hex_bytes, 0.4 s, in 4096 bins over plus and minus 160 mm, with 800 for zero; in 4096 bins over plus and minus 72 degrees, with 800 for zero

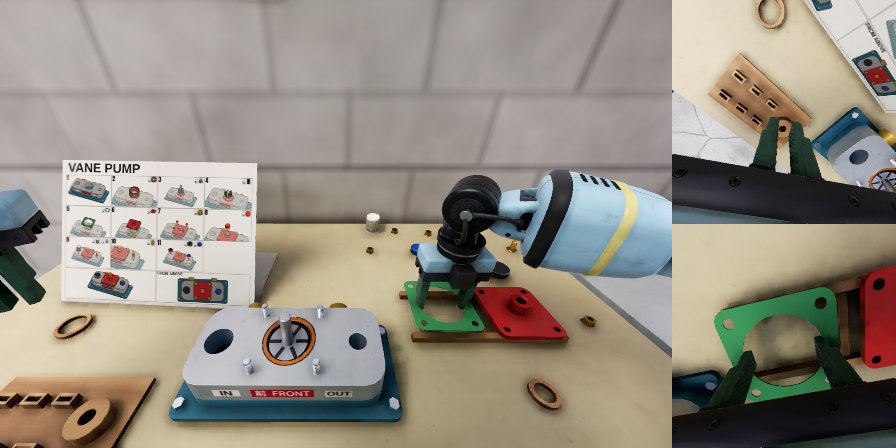R 201 363 320, 1 100 1, 100 -1 0, 68. L -386 224 206, 0 100 1, 87 0 50, 14. Base. Camera 410, 0 51 86, 100 0 0

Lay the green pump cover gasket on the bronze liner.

6F84FC57C8038067F34F1800800800800800800DFC800800800
